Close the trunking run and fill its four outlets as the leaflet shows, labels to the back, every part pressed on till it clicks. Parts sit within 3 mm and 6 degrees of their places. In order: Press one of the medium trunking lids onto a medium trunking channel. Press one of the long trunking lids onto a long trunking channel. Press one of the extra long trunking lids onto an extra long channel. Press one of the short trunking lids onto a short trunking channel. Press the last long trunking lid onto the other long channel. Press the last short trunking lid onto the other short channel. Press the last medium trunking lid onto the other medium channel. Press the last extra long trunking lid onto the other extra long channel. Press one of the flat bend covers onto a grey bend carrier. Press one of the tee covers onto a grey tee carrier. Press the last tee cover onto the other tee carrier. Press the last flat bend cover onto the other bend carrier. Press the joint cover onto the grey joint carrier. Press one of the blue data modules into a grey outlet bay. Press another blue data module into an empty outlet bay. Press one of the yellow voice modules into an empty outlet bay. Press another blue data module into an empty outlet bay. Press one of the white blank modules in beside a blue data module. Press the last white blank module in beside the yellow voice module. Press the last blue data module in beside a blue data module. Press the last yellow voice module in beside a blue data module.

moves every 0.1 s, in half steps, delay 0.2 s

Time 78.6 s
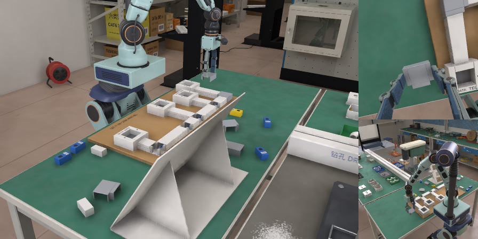C527 R536626644501600500449501414066e477492625

R500500364
R500502364
R500500364
R501500366
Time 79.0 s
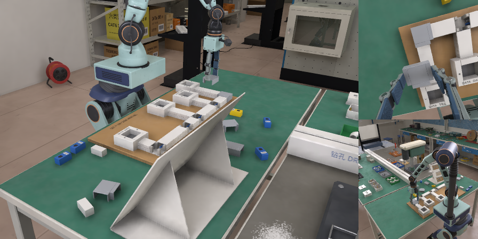C527 R535624614500600501448501415066e475491616

R502502363
R501508368
R500520399
R500530436
